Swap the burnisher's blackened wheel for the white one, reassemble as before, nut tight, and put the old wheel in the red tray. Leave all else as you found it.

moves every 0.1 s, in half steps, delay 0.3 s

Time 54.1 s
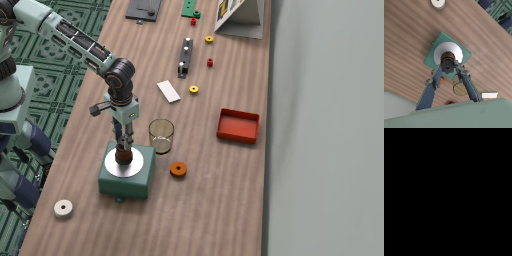C550 R468823503501600499420501559037e390725533

R500498500500394500500
R500498500500392500500
R500498500500392500500
R500500500500396500500
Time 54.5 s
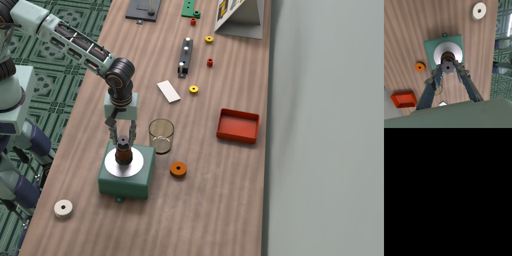C550 R468823503501600499404501472037e389726530

R500500500501412498500
R500498500500430500500
R500498500500462500500
R500500500
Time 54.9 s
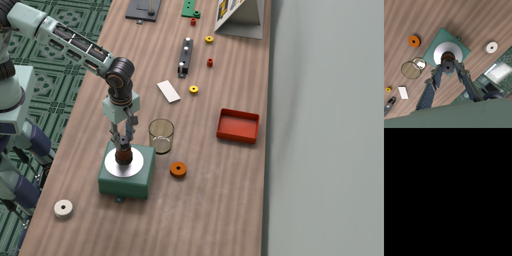C550 R468823503501600499446500416037e388726527

hold
R500500500500500500500
R500496500
R499480502
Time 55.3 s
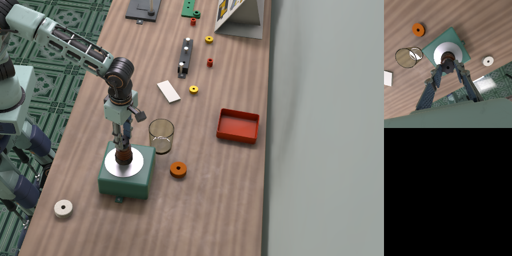C550 R468823503501600499455500411037e387726526

R494462506500502500500
R481456518500506500500
R464462536502510501500
R446482553502512501500
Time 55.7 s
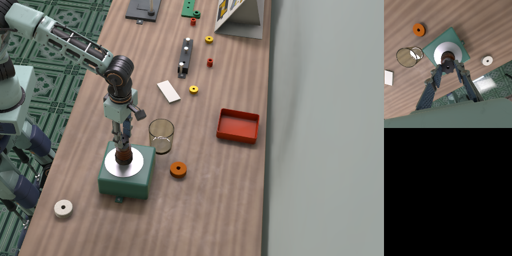C550 R467817504502600499454500411037e386725528

R435506563499514502500
R435532563499518502500
R440552559502518501500
R448568550502518501500
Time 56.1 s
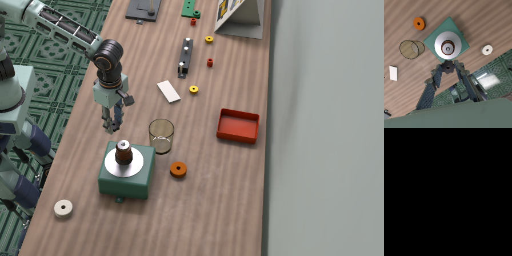C550 R457815514502600499447500415037e376719540

R455580542502520501500
R465588535502520501500
R472592527500518500500
R480594520500518500500
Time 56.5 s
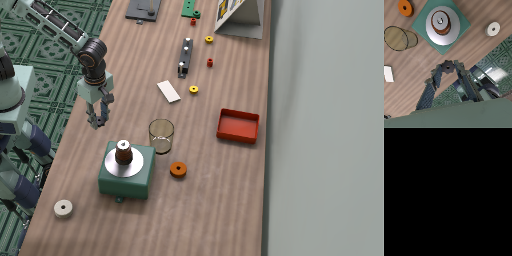C550 R445829526501600499435500424037e371717548

R483598518500518500500
R488596511500516500500e550522442
R493594507501514498500e556528444
R498578503501508498500
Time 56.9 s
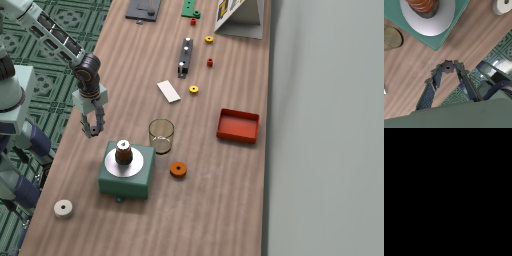C550 R440850530501600500425500434037e378719541

R499554502498504499500
R500534500
R500520500
hold
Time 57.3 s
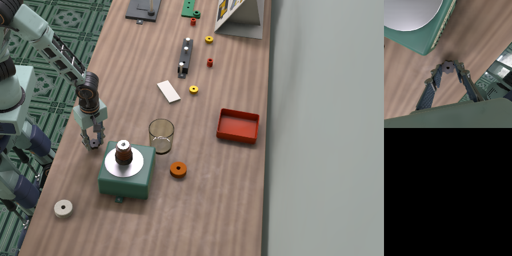C550 R439869531501600500420501440037e390725532

hold
R500500500
hold
hold
hold
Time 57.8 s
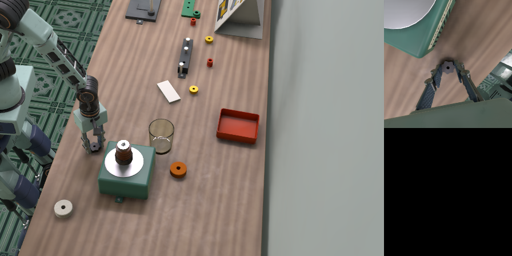C550 R439870531501600500420501440037e391726531

R500500500500500500515
R500502500
hold
R498502499
R498500499
R500482500
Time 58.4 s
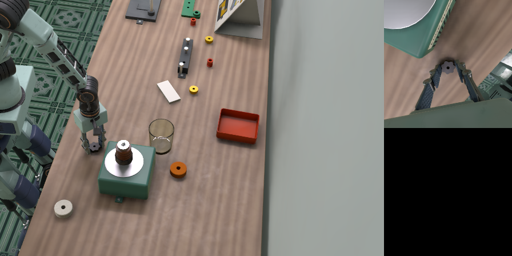C550 R439870531501600500420501440053e392726531

R500458500498500499514
R501432498495502497500
R505412496489504495500
R511402490486506493500
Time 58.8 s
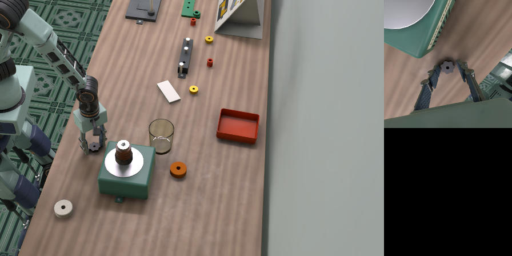C550 R439866531502600499420501440055e388724533

R517402485482506491500
R525404476482506488500
R531406470482506488500
R540414461479506489500
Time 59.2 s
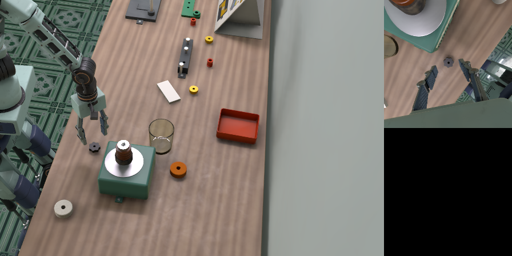C550 R441848530506599490418500442067e372717549

R548422455479508489500
R557432446480508487500
R562440438480506487500
R563456436482506488500
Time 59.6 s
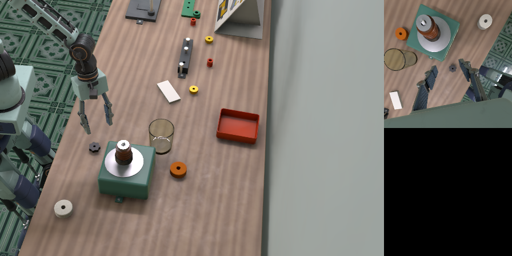C550 R448828523515596475416499446067e365716558

R565472437484504487500
R551494452489502491500
R531510470493502496500
R516512487495502497500
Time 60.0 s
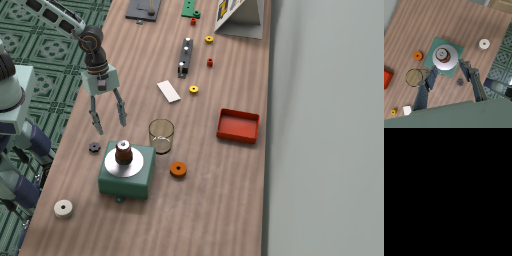C550 R464816508523589461413501451067e370717553

hold
hold
hold
R500524500
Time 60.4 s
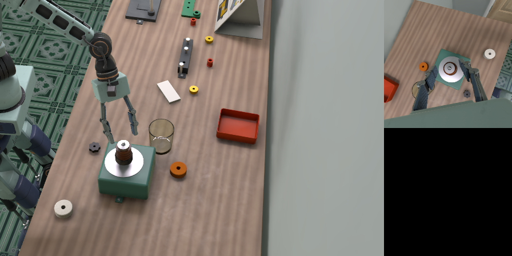C550 R468817504524587458412501452067e374717549

R500550500
R500566500
R500568500
R499554502
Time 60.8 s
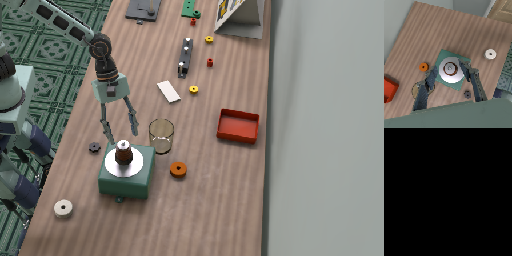C550 R468821504524587457412501452067e376718547

R499538502
R500518500
Re501502491
hold
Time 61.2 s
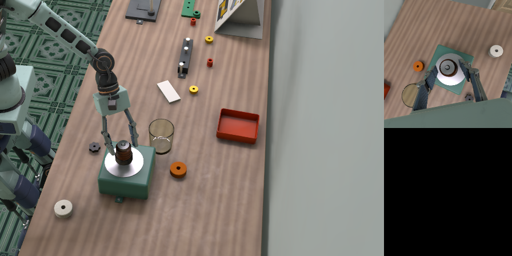C550 R468834504524587457412501452067e382720542

R500500500500500500460
R502500501500498500460
R500500500500500500460
R498500499500500500460
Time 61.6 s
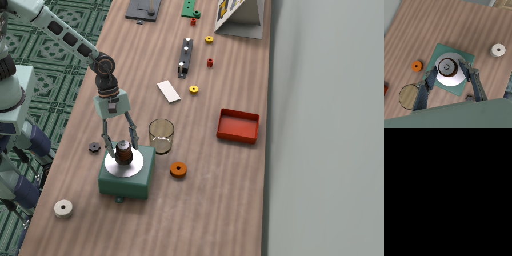C550 R468835504524587457412501452064e382720541

R500500500500500500490
R500500500500500500490
R500500500500500500490
hold
